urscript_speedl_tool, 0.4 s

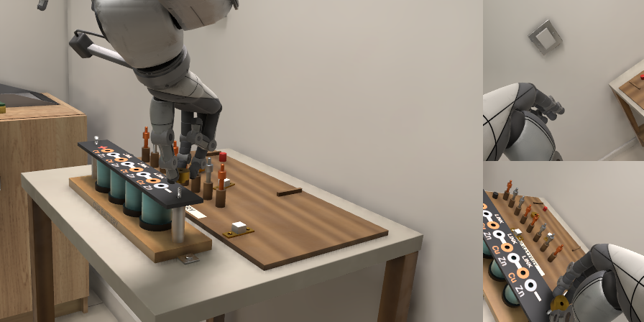R -68 222 701, 0 100 1, 49 -1 87, 16, tips 16 35 134, 26 67 135, 7 67 135, -11 47 60. L -364 37 1230, 0 100 0, -81 0 -59, 104, tips 9 10 133, 25 -112 135, 6 -113 135, -11 -113 131. Base. Camera 343, 2 28 96, 100 -7 0

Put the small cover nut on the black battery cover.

speedl(in_tool([0.002, -0.002, 0.004, 0.00, 0.00, 0.00]), a=5) # right
rq_move(252) # right
set_thumb([0.000, 0.000, 0.000]) # right
set_index([0.000, 0.000, 0.000]) # right
set_middle([0.000, 0.000, 0.000]) # right
set_ring([0.000, 0.000, 0.000]) # right
speedl(in_tool([0.000, 0.000, 0.000, 0.00, 0.00, 0.00]), a=5) # left
rq_move(0) # left
set_thumb([0.000, 0.000, 0.000]) # left
set_index([0.000, 0.000, 0.000]) # left
set_middle([0.000, 0.000, 0.000]) # left
set_ring([0.000, 0.000, 0.000]) # left
set_base([0.000, 0.000, 0.000])
